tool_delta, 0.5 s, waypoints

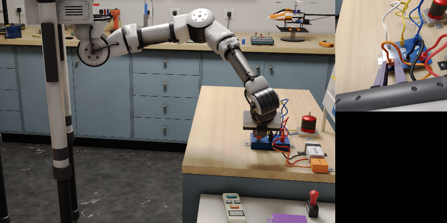R 302 525 1351, 11 71 70, 99 -2 -14, 16. Camera 582, 0 32 95, 100 -1 0

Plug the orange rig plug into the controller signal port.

R492500509500500500484
